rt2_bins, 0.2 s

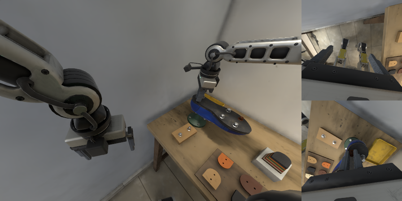R 448 -324 163, 0 0 -100, 90 -43 0, 13. L 271 68 182, 0 0 -100, 0 -100 0, 110. Base. Camera 122 -18 491, 72 -15 -67, -21 -98 0

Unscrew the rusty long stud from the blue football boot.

0 128 128 128 128 128 140 255 128 128 128 128 128 128 0 128 128 128
